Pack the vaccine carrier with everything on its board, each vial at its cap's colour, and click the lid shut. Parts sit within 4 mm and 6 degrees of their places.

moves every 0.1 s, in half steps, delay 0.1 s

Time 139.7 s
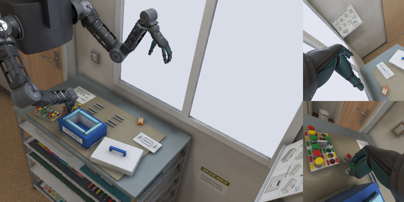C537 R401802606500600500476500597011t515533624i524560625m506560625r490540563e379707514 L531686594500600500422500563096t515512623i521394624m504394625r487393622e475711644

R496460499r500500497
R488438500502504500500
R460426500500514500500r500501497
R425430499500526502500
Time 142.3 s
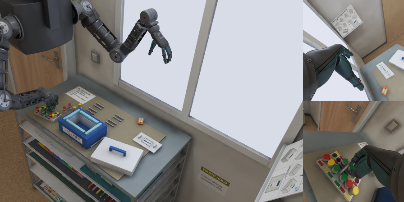C537 R374801606500600503511498599011t515533624i524559625m506559625r490543556e348712505 L531685594500600500422500563096t515512623i521394624m504394625r487393622e475711644

Rt500509497i498495498m500496498
R500498500t500503499i499498499m500499499
R500496500t500499500i500501500m500501500
R500492500t500497500i501503500m500503500
R500474500t500495500i501505500m500505500
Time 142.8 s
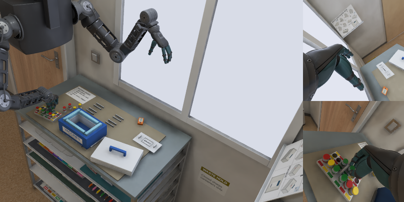C537 R374801606500600503511497599013t515532624i524560625m506560625r490543556e348712505 L531685594500600500422500563096t515512623i521394624m504394625r487393622e475711644

R504456501t501500500i500501500m500501500
R529466516t500496500i500506500m500506500r500499503
R558490536498498500500r500498506
R588504557i499505500r500498508
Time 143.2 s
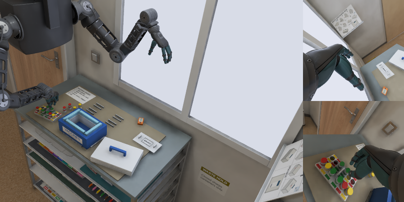C537 R376795607500600502511498599019t515529624i524564625m506564625r490542556e349711504 L531686594500600500422500563096t515512623i521394624m504394625r487393622e475711644

R599506564496500501500
R585504554t500499500r500500504
R561502539498500498500r500500503
R531502518
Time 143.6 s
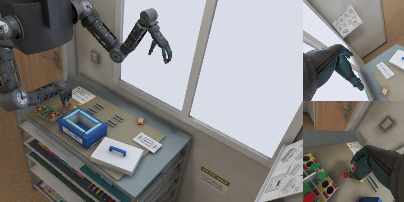C537 R393795618500600500511500599027t515526624i524568625m506568625r490540564e366716516 L531685594500600500422500563096t515512623i521394624m504394625r487393622e475711644

hold
hold
hold
hold
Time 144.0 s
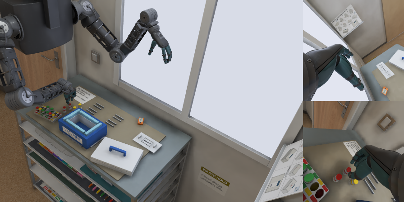C537 R399796622500600500511500599028t515526624i523568625m506568625r490540566e369717518 L531685594500600500422500563096t515512623i521394624m504394625r487393622e475711644

hold
hold
R500518502
R501534504t500504500i500495500m500495500
R498534502
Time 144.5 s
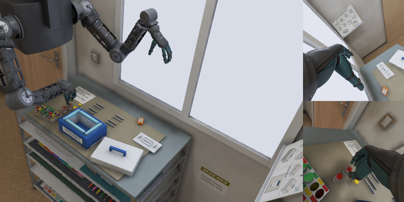C537 R399798622500600500511500599028t515526624i523568625m506568625r490540566e369717519 L531685594500600500422500563096t515512623i521394624m504394625r487393622e475711644

R498524500i500495500
R500512500t500503500i500495500m500495500
R502506500t500503500i500495500m500495500
R500502500t500503500i500495500m500495500
